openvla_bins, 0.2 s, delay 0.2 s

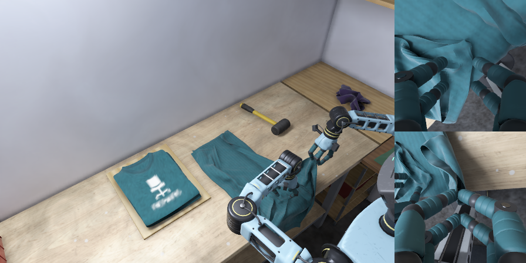R 507 121 1268, -16 79 59, 90 -13 42, 0, tips 18 -9 129, 19 5 128, -19 5 128, -19 -5 128. L 369 256 1272, 12 66 74, 94 16 -29, 30, tips 19 23 131, 19 -24 131, -19 -24 131, -19 24 131. Base. Camera 2049, -5 -71 -71

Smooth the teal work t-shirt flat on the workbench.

128 128 128 128 128 128 0 128 128 128 128 128 128 128 128 128 128 128 128 131 133 132 129 120 123 60 128 125 128 128 131 128 128 130 128 128 126 128 128 128 128
